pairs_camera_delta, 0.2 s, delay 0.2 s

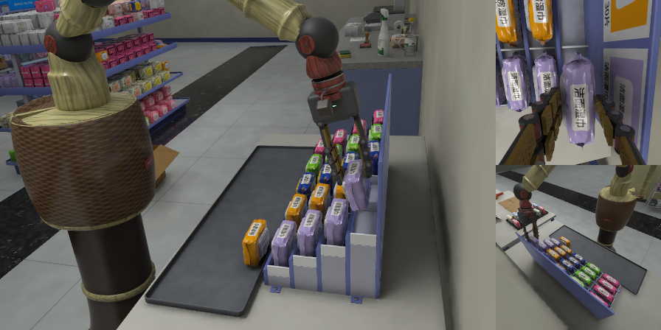R 219 10 935, 32 89 31, 90 -18 -40, 44. Base. Camera 678, -10 -91 -40

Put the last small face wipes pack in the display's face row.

position x=+0 y=-1 z=+3 rotation rx=-0.1 ry=+0.0 rz=+0.0 grip=-2 | base forward=+0 left=+0 turn_left=+0.0
